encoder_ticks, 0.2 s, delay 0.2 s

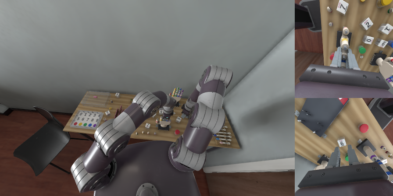R joints 32 37 19 110 0 14 -73, 350 -372 162, 0 0 -100, -65 76 0, 26. L joints -54 51 16 73 0 40 -53, 345 -203 176, 0 0 -100, 95 -30 1, 18. Torso joints 811. Base. Camera 13 -10 899, 60 -9 -79, -15 -99 0
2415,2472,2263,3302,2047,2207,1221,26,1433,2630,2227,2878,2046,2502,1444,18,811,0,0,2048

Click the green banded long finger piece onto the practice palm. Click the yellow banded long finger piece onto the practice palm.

2415,2468,2262,3305,2046,2208,1222,26,1430,2630,2229,2880,2040,2502,1451,33,810,0,0,2048
